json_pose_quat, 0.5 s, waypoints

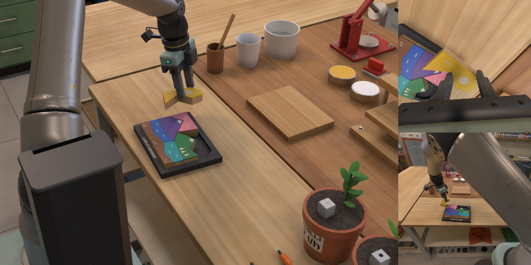R 424 -444 87, -14 -11 -98, 60 -80 0, 44. Base. Camera -683 117 889, 70 -38 -61, -48 -88 0
{"arm": {"position": [0.424, -0.444, 0.087], "rotation": [0.030, 0.946, 0.312, -0.083], "gripper": 0.044}, "base": [0.000, 0.000, 0.000]}

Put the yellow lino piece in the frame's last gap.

{"arm": {"position": [0.323, -0.423, 0.086], "rotation": [-0.012, 0.987, -0.131, -0.091], "gripper": 0.034}}
